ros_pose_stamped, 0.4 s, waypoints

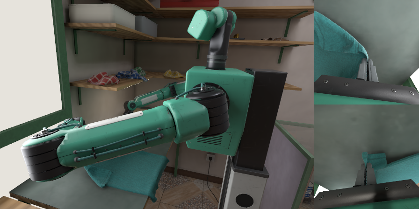R 542 -205 860, 0 42 -91, -100 1 0, 3. L 611 88 866, 0 -26 -97, 100 0 0, 3. Base. Camera 92 726 1387, 24 -93 -28, -96 -27 5
right_pose: {position: {x: 0.5422, y: -0.2053, z: 0.8602}, orientation: {x: -0.687, y: 0.694, z: 0.150, w: 0.152}}
right_gripper: {position: 0.0033}
left_pose: {position: {x: 0.6109, y: 0.0882, z: 0.8656}, orientation: {x: 0.700, y: 0.702, z: -0.093, w: 0.092}}
left_gripper: {position: 0.0029}
base: {forward: 0.0000, left: 0.0000, turn_left: 0.000}

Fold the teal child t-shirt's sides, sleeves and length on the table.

right_pose: {position: {x: 0.5609, y: -0.2077, z: 0.8570}, orientation: {x: -0.687, y: 0.695, z: 0.150, w: 0.151}}
right_gripper: {position: 0.0046}
left_pose: {position: {x: 0.6307, y: 0.0861, z: 0.8614}, orientation: {x: 0.700, y: 0.702, z: -0.093, w: 0.092}}
left_gripper: {position: 0.0056}
base: {forward: -0.0001, left: 0.0000, turn_left: 0.000}
